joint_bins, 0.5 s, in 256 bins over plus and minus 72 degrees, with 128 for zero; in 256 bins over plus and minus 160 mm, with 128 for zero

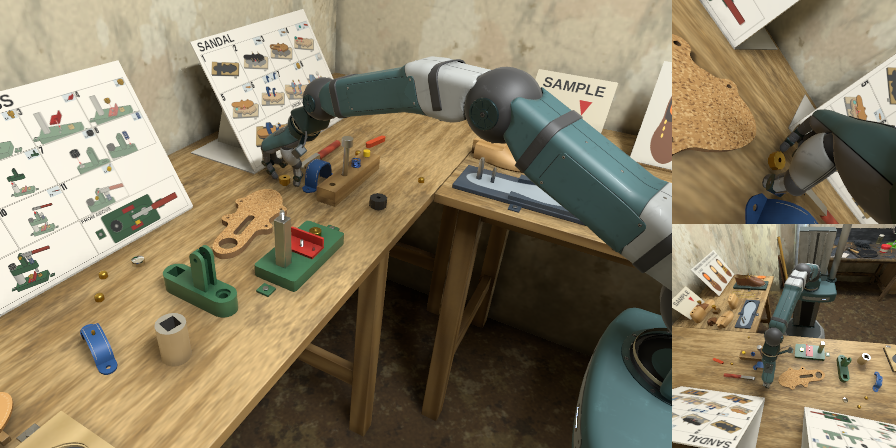R joints 15 59 52 31 -19, 805 -201 17, 0 -21 -98, 100 0 0, 26, tips 15 17 125, 15 74 126, 6 43 74. Torso joints 484. Base. Camera 217 602 554, 41 -73 -55, -86 -51 3

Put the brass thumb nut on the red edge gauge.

128 128 128 128 128 47 128 130 128 128 123 128 128 129 128 128 128 128 128
